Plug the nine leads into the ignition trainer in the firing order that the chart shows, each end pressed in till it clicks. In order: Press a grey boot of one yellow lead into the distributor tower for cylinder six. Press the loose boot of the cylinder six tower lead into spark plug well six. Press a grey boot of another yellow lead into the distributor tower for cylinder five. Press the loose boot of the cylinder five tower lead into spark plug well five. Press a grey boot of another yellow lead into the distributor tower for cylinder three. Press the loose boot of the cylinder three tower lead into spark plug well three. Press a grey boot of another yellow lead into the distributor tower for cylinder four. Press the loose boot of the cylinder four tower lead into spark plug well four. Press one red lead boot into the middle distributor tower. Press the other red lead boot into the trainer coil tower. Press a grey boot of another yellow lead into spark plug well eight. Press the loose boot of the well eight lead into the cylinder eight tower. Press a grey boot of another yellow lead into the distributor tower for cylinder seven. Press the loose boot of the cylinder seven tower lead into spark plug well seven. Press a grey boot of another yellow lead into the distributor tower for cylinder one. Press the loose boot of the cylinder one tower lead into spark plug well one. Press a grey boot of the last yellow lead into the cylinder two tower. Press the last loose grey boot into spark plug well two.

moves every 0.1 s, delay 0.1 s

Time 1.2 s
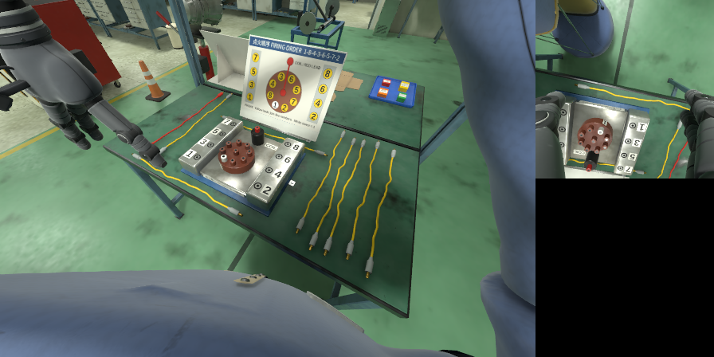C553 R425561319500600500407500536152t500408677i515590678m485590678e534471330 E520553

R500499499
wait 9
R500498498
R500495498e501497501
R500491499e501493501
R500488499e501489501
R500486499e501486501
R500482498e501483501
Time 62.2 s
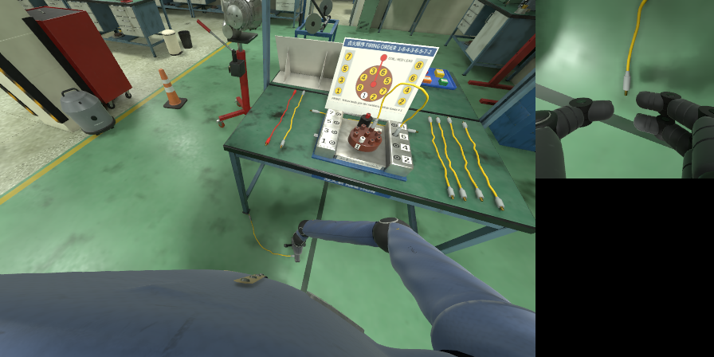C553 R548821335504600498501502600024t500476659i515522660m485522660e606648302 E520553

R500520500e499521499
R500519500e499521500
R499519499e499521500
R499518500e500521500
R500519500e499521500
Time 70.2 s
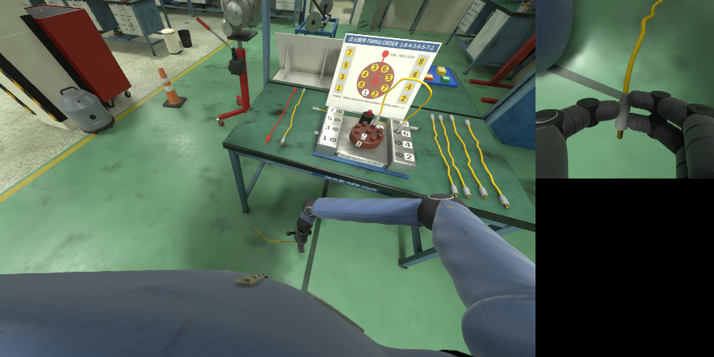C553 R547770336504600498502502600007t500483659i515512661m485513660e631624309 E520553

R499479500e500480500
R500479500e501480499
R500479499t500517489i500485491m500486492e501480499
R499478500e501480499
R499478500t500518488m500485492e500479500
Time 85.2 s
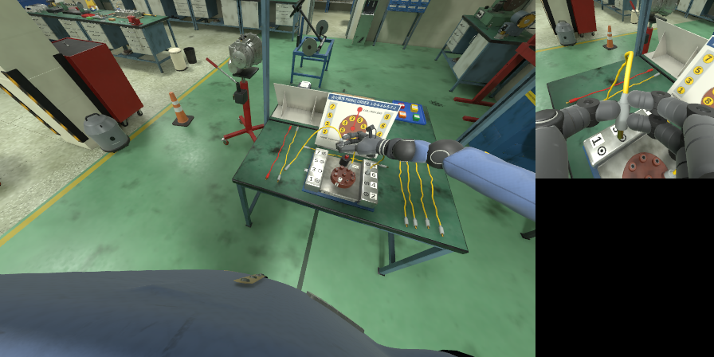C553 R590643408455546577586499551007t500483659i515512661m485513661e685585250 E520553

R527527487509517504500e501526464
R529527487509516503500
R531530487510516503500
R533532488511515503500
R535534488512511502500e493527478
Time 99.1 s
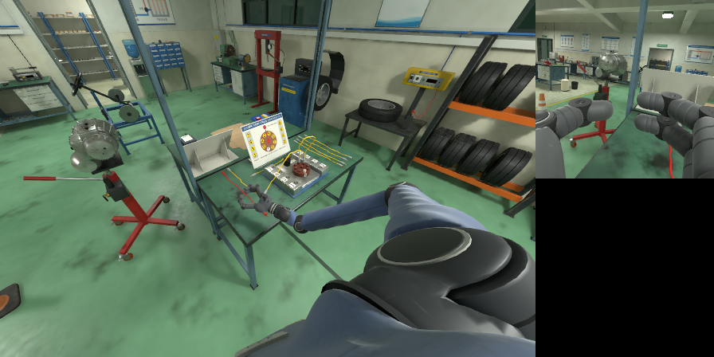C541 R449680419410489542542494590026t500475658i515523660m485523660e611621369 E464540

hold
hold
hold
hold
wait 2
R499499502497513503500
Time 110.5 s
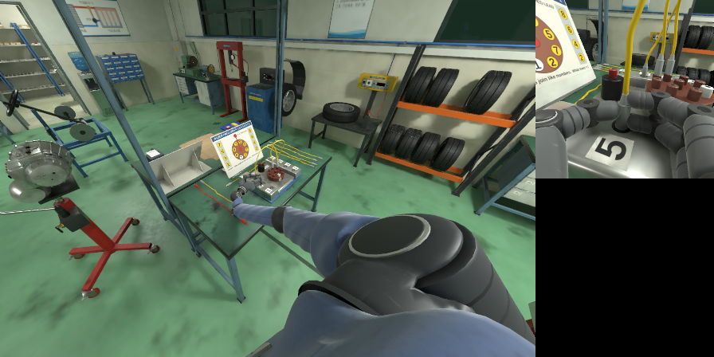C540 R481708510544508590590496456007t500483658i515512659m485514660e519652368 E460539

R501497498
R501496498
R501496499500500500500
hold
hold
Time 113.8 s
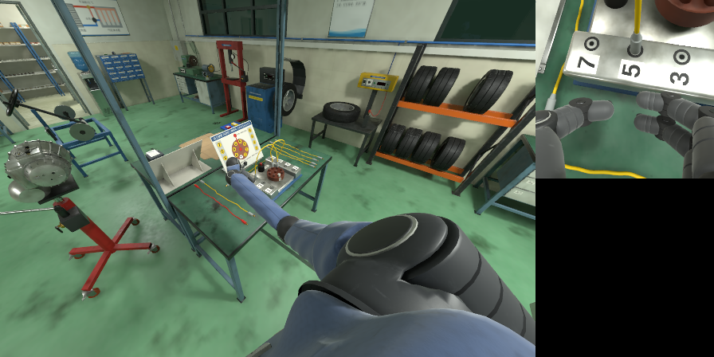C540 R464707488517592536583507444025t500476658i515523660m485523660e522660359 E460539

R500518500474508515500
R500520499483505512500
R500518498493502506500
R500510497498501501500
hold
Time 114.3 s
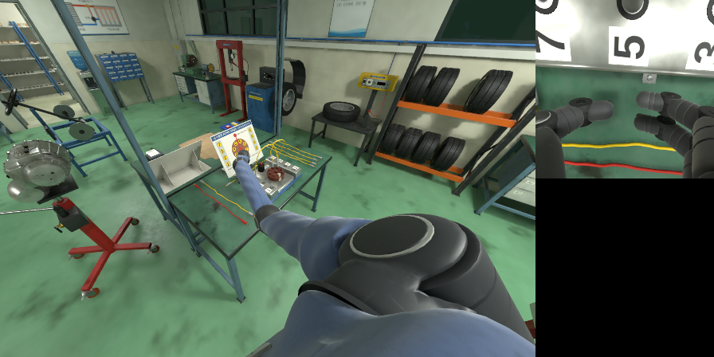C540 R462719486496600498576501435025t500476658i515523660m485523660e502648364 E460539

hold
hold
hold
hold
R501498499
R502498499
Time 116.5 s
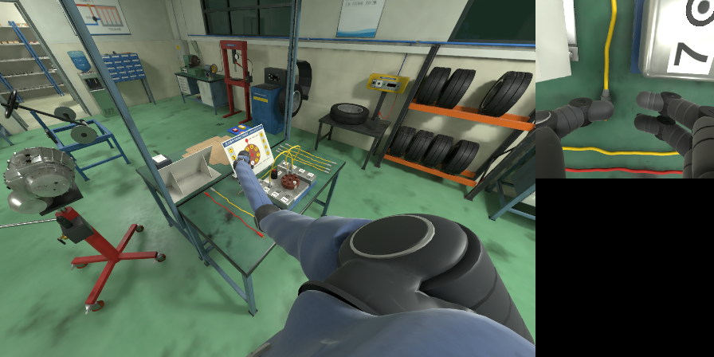C540 R463719486497600498576501435025t500476658i515523660m485523660e502648365 E460539

B515502500
hold
hold
hold
hold
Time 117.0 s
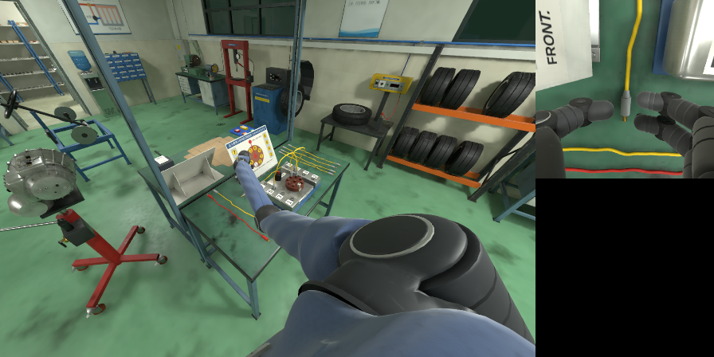C540 R463719486497600498576501435025t500476658i515523660m485523660e503649364 E460539

hold
hold
hold
hold
hold
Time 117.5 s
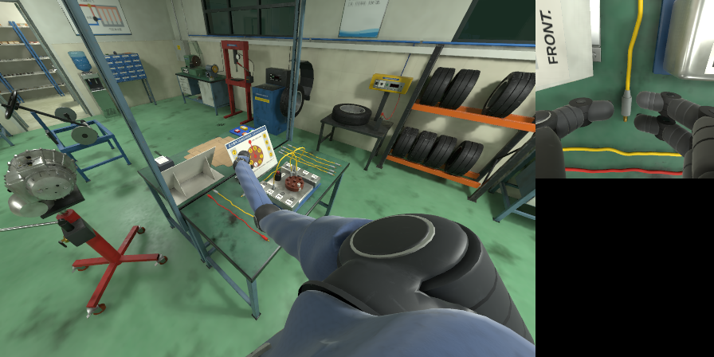C540 R462719487497600498576501435025t500476658i515523660m485523660e502648365 E460539

R499500495
R497503492
R497508491
R498511494
R498517496
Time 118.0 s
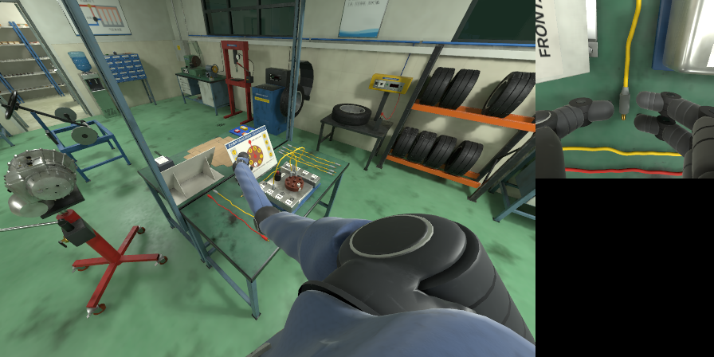C540 R461721485497600498576501435025t500476658i515523660m485523660e502650363 E460539

R498520497
R499517498
R500511498
R500505498
hold
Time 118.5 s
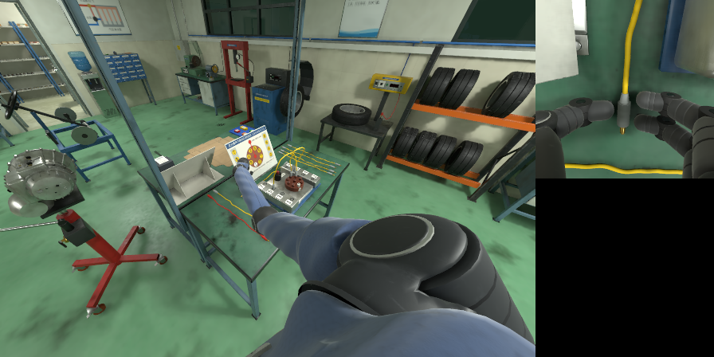C540 R461732484497600498576501435025t500476658i515523660m485523660e499649362 E460539

hold
hold
Rt500504500i500496500m500496500
Ri500495500
Rt500504500i500495500m500495500
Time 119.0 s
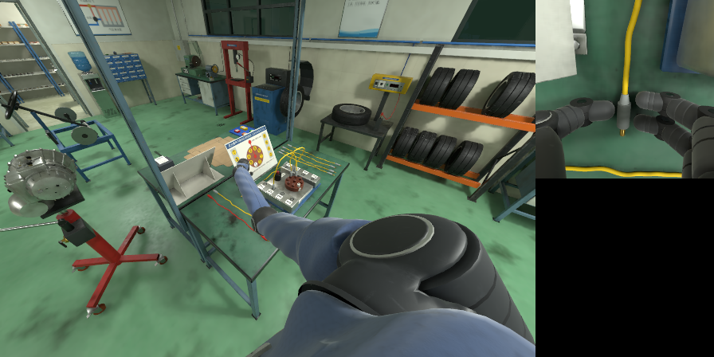C540 R461732484497600498576501435019t500478658i515520660m485520660e499649362 E460539

Rt500503500i500495500m500495500
Rt500503500i500495500m500495500
Rt500503500i500495500m500495500
Rt500503500i500495500m500495500
Rt500499500i500495500m500501500
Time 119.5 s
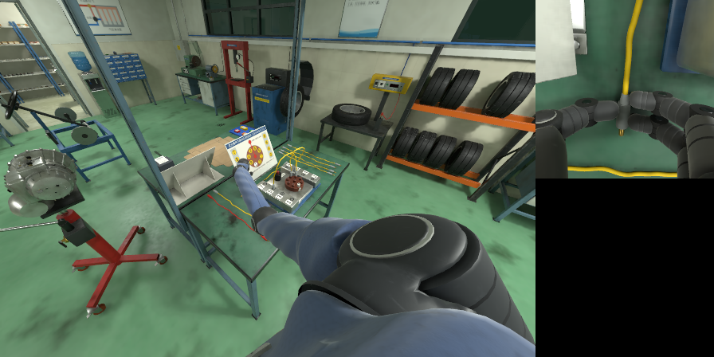C540 R461732484497600498576501435009t500482659i515513660m485514660e499649362 E460539

Ri500495500m500501500
Rt500504498i500498498m500497498
Rt500512494i500494495m500490495
Rt500518490i500489492m500486493
R500496499t500519489i500486491m500484492
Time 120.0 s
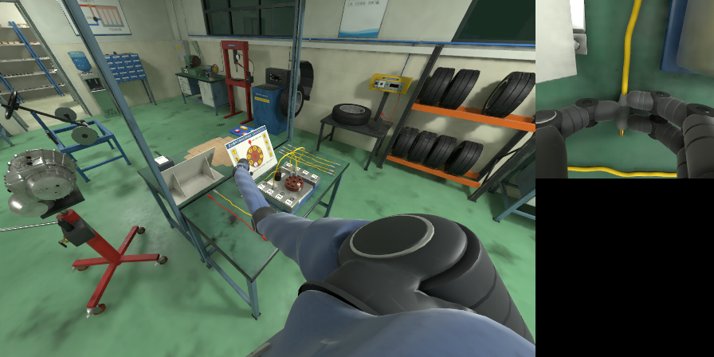C540 R461732484497600498576501435008t500482658i515511660m485514660e499649362 E460539

R500486498t500519488i500485491
R501475498501498500500m500483491
R501466498502491498500
R499462496504484496500i500484490
R492459489506481494500
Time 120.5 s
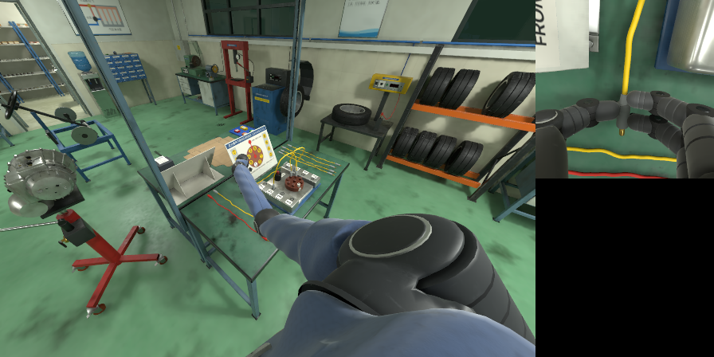C540 R460719483499600502583501445007t500483659i515511661m485514660e504653361 E460539

R484457480508480493500
R479458473508481494500
R477459469508483496500
R476460468508484497500
R475461468508485498500
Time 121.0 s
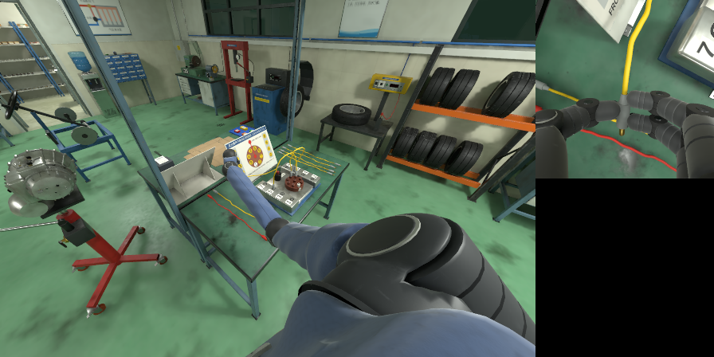C540 R451699472506598517596499473007t500483659i515511661m485514660e514661356 E460539

R475462468508487499500e509509491
R475462468508488499500e507507493
R475462468508488499500
R475461467507488500500
R477461466507489501500
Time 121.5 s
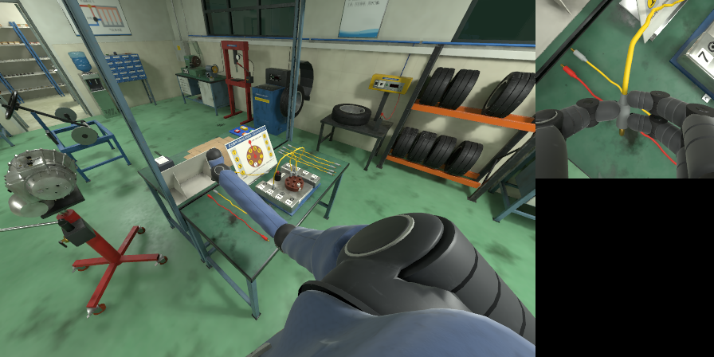C540 R437678456503594534600498497007t500483659i515511661m485514660e522665352 E460539

R480461466508490501500
R485461465508491502500
R490460463508491503500
R500461461508492503500
R511463462508493503500
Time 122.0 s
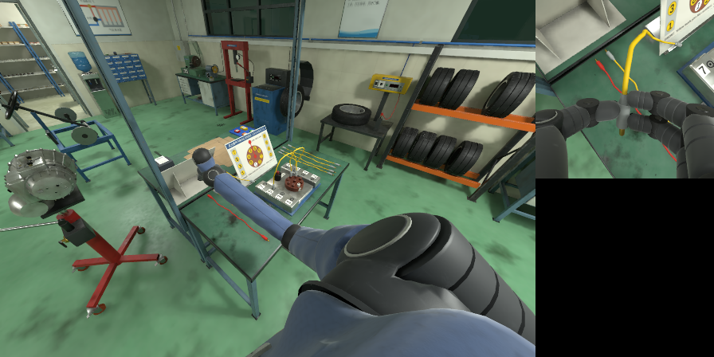C540 R429655436491586550599501516007t500483659i515511661m485514660e532666353 E460539

R523467464508494503500
R533472468507495503500
R542480472506496503500
R547485477506498503500
R550490481506499502500e549510477
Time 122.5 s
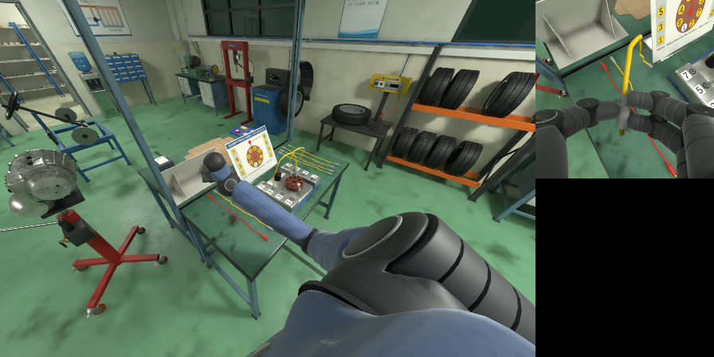C540 R445643421482579559597503525007t500483659i515511661m485514660e549669349 E460539

R552493484505500502500
R552496487504502502500
R553498489504504502500
R554500490504505501500
R553502492504506501500
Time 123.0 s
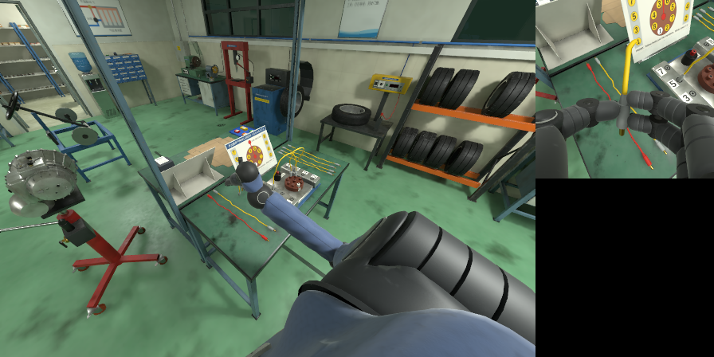C540 R476641413480572566597506523007t500483659i515511661m485514660e581673333 E460539

R553505494504507501500
R552508497504508501500
R549513502504508500500
R545521508503507500500
R533529516503507500500
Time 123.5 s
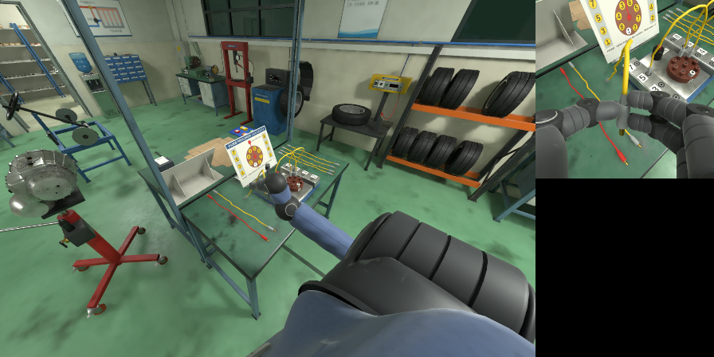C540 R501646413487568572599507512007t500483659i515511661m485514660e603669320 E460539

R518536524503507499500
R503539531503507498500
R492540533502505498500
R487538533501504499500
R483538532501503499500
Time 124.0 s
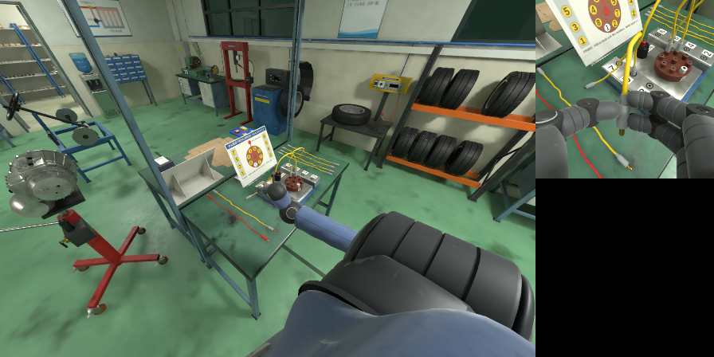C540 R505670430497566575600505500007t500483659i515511661m485514660e616659324 E460539

R484535533501502498500
R485533534500501498500
R489528533501500498500
R494520534501500497500
R498514530501500498500e473519492
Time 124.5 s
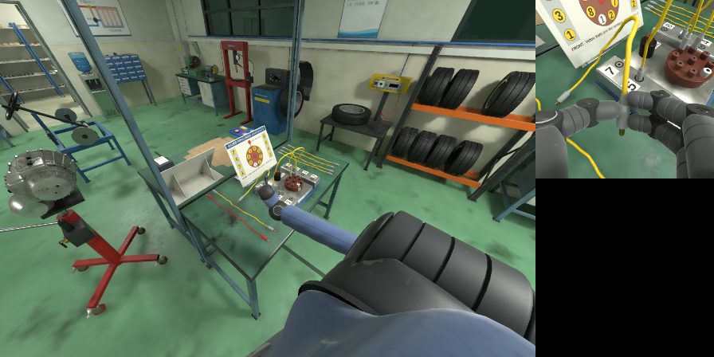C540 R501686448502565576600500498007t500483659i515511661m485514660e606663329 E460539

R499511522e478518488
R499505510e486513489
Re492508492
hold
hold
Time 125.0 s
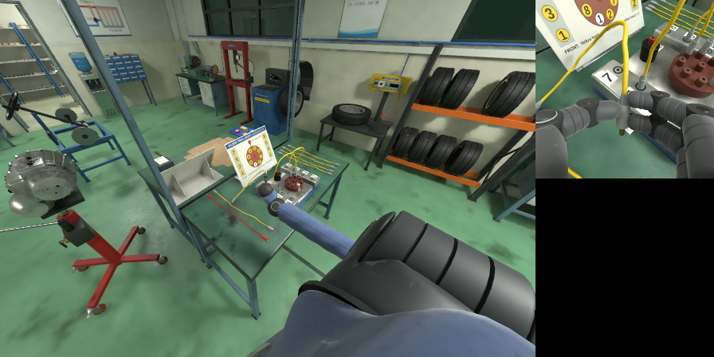C540 R501690456503565576600499498007t500483659i515511661m485514660e598668327 E460539

hold
hold
R498498499
R497498499
hold
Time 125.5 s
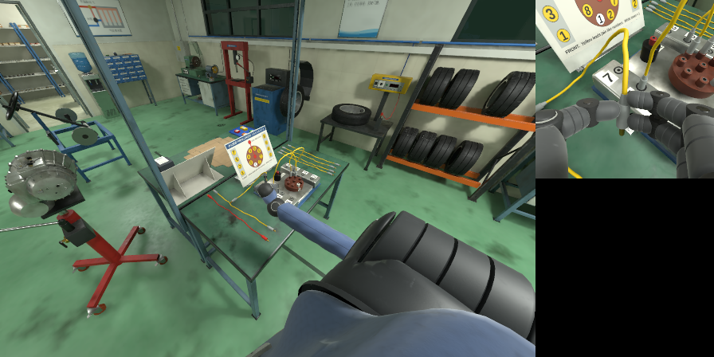C540 R500690456502565576600499498007t500483659i515511661m485514660e598668327 E460539

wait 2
R499498499
R498498500 B498500500
R496498502 B496499500
R495497503 B493499501
R494497504 B491499501
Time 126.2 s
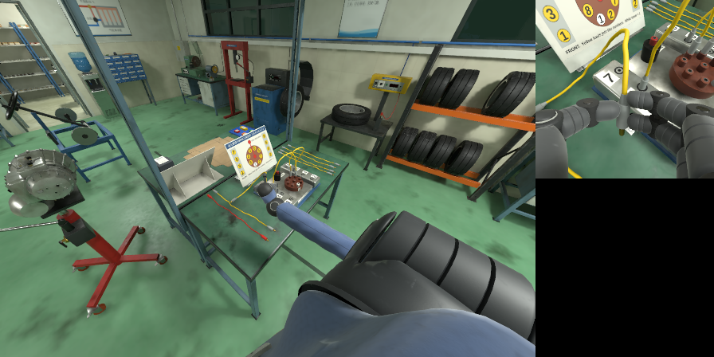C540 R500690457503565576600499498007t500483659i515511661m485514660e597669328 E460539

R492498505e490504503 B490498500
R491498507 B488498500
R491498508 B486498501
R489497508 B485498501
R489497509 B485498501
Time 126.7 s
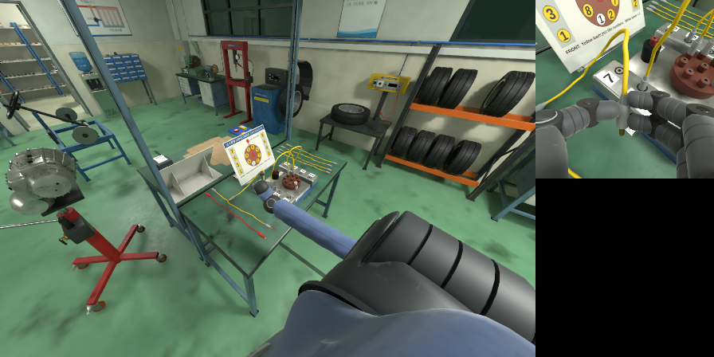C540 R495690461503565576600499498007t500483659i515511661m485514660e593668332 E460539

R489498508 B485498501
R489498509 B485498501
R491498509 B485498500
R490497508 B486498500
R492498506e489501505 B488498501
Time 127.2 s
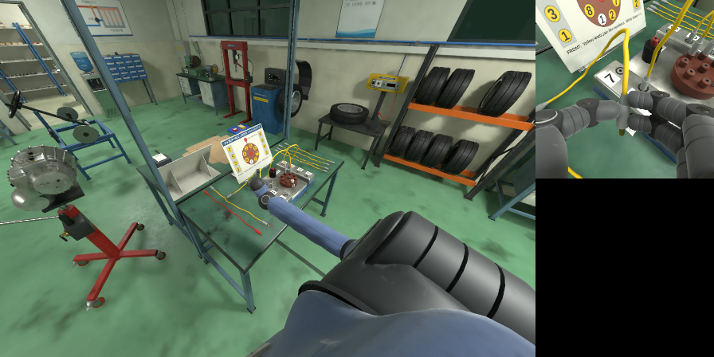C540 R489690467503565576600499498007t500483659i515511661m485514660e585669336 E460539

R492498505 B489498501
R493498505 B491499501
R495499503 B493499500
R496498501 B495499500
hold
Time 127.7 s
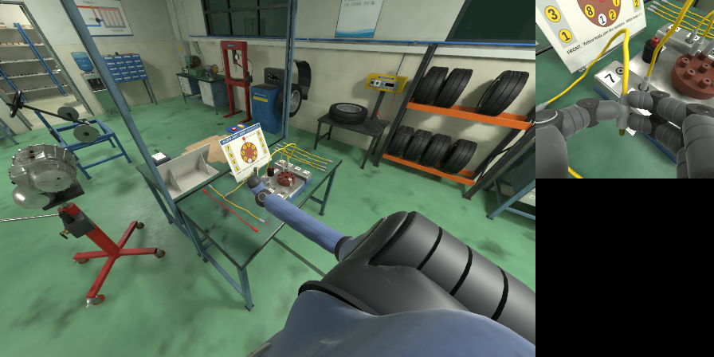C540 R486690471503565576600499498007t500483659i515511661m485514660e581669339 E460539

hold
hold
R500487498
R500473497
R497460496499499501500
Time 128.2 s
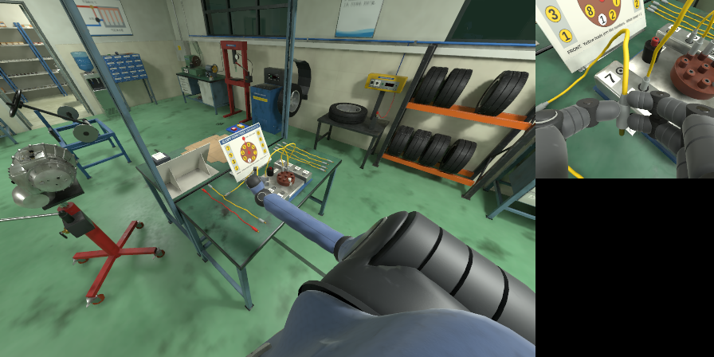C540 R486689470502565576600499498007t500483659i515511661m485514660e582669339 E460539

R491456493498498502500
R477463484499498502500
R463473475499498501500
R457481472499498501500
R456483471499499501500
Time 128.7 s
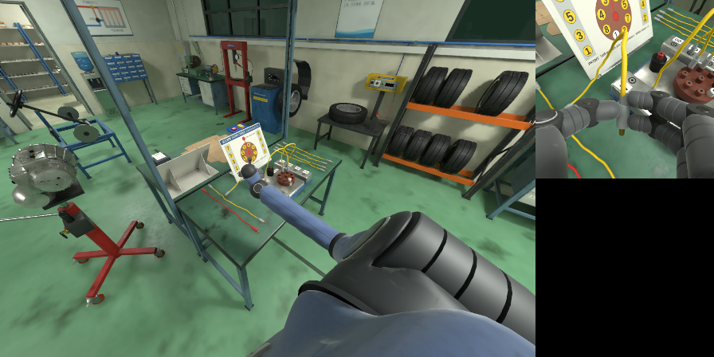C540 R476670464498567575600502501007t500483659i515511661m485514660e576667345 E460539

R455484470499499500500
R455485470498498500500
R453485469498497501500e473495515
R452486468498497501500e470496513
R454486469498498500500e467495514
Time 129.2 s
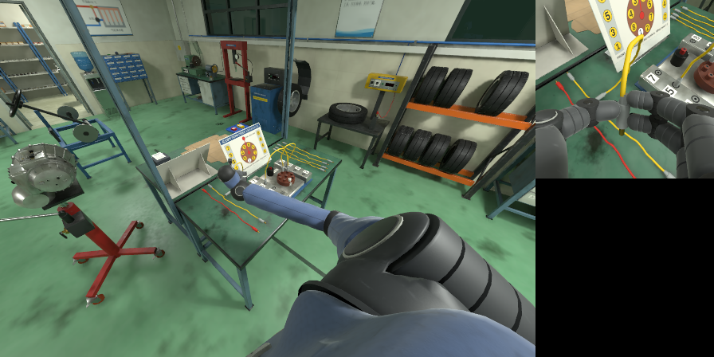C540 R449662447495568573600503504007t500483659i515511661m485514660e568652365 E460539

R454487469498498500500e464496512
R454487468498497500500e462497510
R454487467e461497508
R457488464499498499500
R462487461499497499500
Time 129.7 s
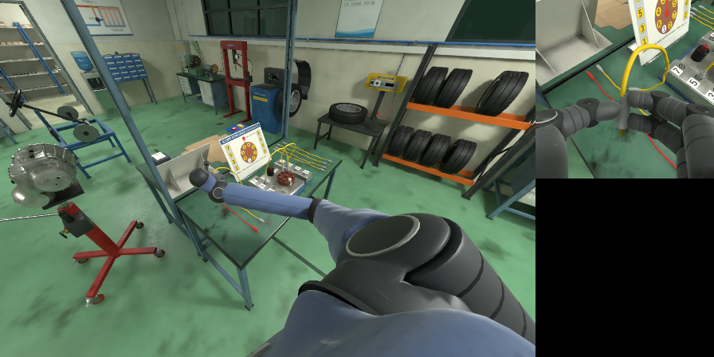C540 R427656433493569572600502507007t500483659i515511661m485514660e554646374 E460539

R471486455498497499500
R484487452498497499500
R506490453499498498500
R527493458499498498500
R542496467499498498500
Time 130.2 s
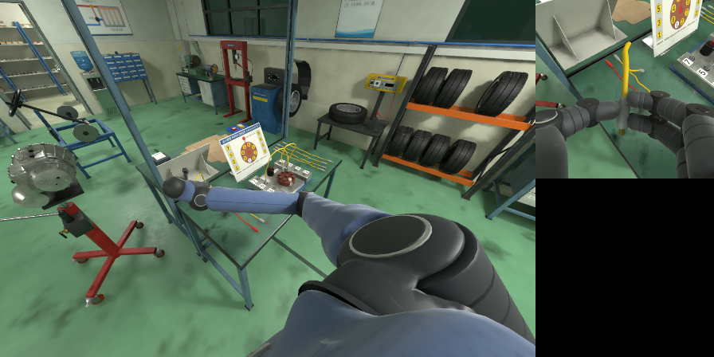C540 R416650410492570571599500511007t500483659i515511661m485514660e544641379 E460539

R550499475499499498500
R553500480499499498500
R553502484499499498500
R553502487500500497500
R554502489500500497500
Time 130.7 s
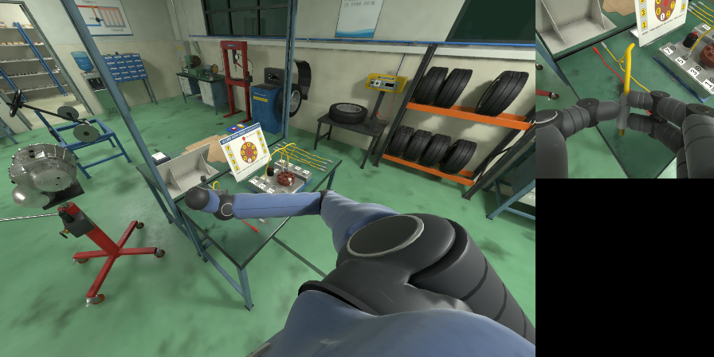C540 R441650396491571570599498515007t500483659i515511661m485514660e567639378 E460539

R554503491500500498500
R555503493500500498500
R555503497501500498500
R555505499501500498500
R553506503503500498500
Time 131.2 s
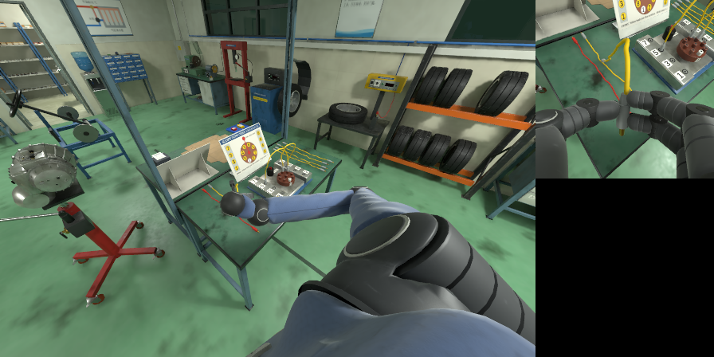C540 R474652393493571570598494516007t500483659i515511661m485514660e604626371 E460539

R553506507504500498500
R550507513505500499500e557444490
R547509518506500499500e551440491
R544510525506500499500e543443492
R538511528506500500500e532452492
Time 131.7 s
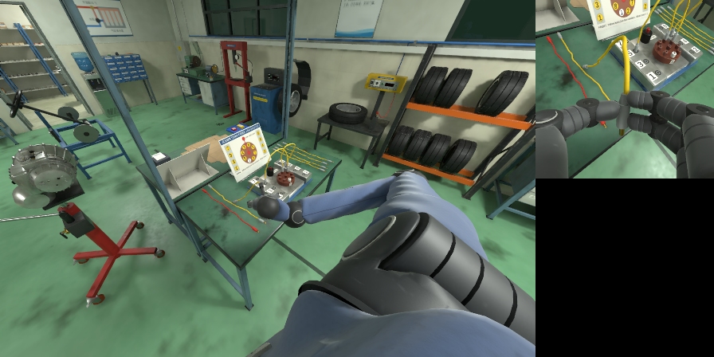C540 R502657401494565576598490516007t500483659i515511661m485514660e632597366 E460539

R524508522505500500500e520470494
R512504512503499500500e508488495
R506502507502500501500
R505502507
R505502507503500500500
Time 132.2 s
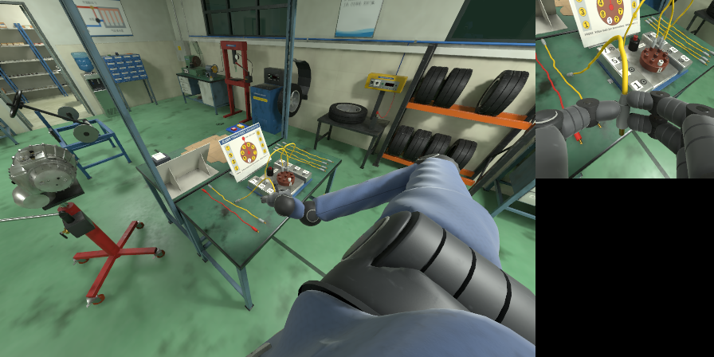C540 R512660411493561579598490516007t500483659i515511661m485514660e637588365 E460539

R505503506e504502496
R505501508503500500500e503511491
R504504505502500500500e505521487
R504502507503500500500e506522484
R502502506e509522481
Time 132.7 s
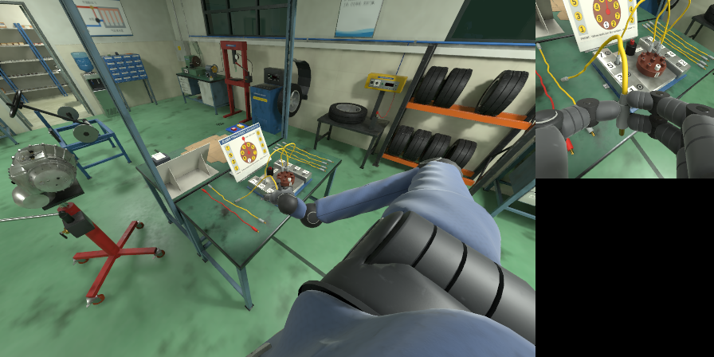C540 R515662417493558581598490516007t500483659i515511661m485514660e639592361 E460539

R503502507503501500500e510520478
R504501507e509515482
R502501506e508508487
R501502506502500500500e507503490
R502502506503500500500e505502492
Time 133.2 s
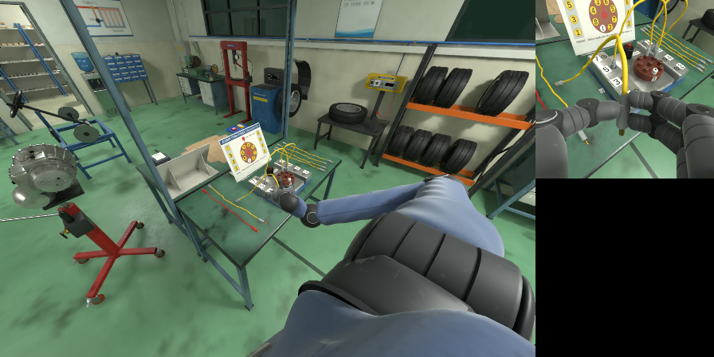C540 R517664423494556583598489515007t500483659i515511661m485514660e643601352 E460539

R501502505e504500494
R501502505502500501500
R502502506502500501500
R502503508502500500500
R503506522504500500500e501500499
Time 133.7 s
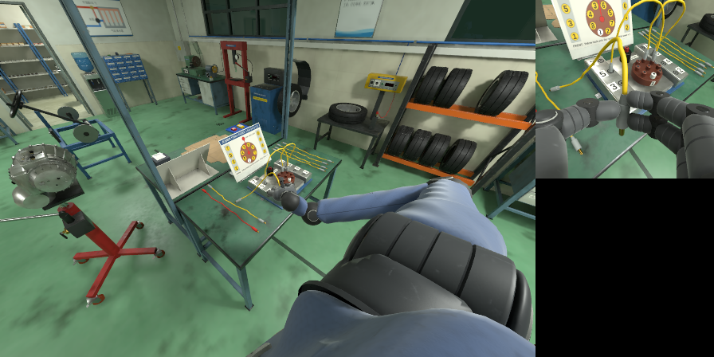C540 R519665428493553584598489515007t500483659i515511661m485514660e644601351 E460539

R504510539507500501500e498505500
R503513548508500502500e495513499
R503513551508500502500e492518498
R503512551508500502500e490521498
R503511550509500502500e487524499
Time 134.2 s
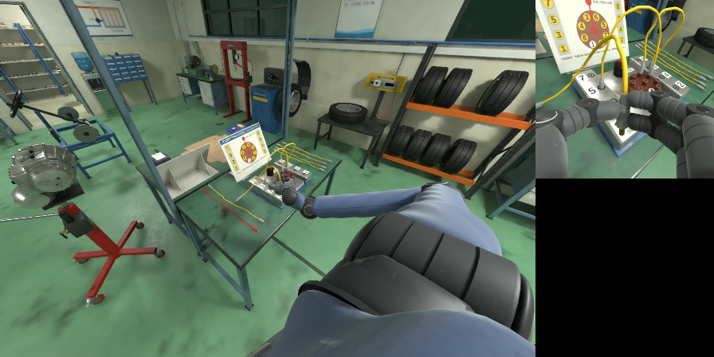C540 R521671450493544590599489513007t500483659i515511661m485514660e641608351 E460539

R503512549509500502500e485525500
R503511551509500503500e482526501
R502512551509500503500e479527502
R502512551509501503500e474529503
R502512551510501503500e470531504
